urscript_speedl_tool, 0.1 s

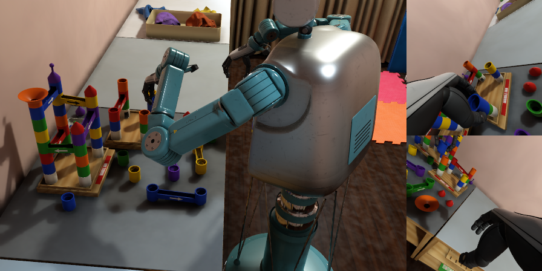R 169 764 1553, 0 100 0, -99 0 16, 57, tips 15 11 124, 21 82 126, 4 83 126. L -130 732 1256, -1 100 -1, 74 0 -67, 31, tips 15 -21 124, 21 -69 125, 4 -67 125. Base. Camera 1663, 2 57 82, 100 -4 0

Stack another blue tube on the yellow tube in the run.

speedl(in_tool([0.000, 0.000, 0.000, 0.00, 0.00, 0.00]), a=5) # right
rq_move(103) # right
set_thumb([0.000, 0.000, 0.000]) # right
set_index([0.000, 0.000, 0.000]) # right
set_middle([0.000, 0.000, 0.000]) # right
speedl(in_tool([0.112, -0.181, -0.050, -0.03, -0.01, 0.21]), a=5) # left
rq_move(212) # left
set_thumb([0.000, 0.000, 0.000]) # left
set_index([0.000, 0.000, 0.000]) # left
set_middle([0.000, 0.000, 0.000]) # left
set_base([0.000, 0.000, 0.00])
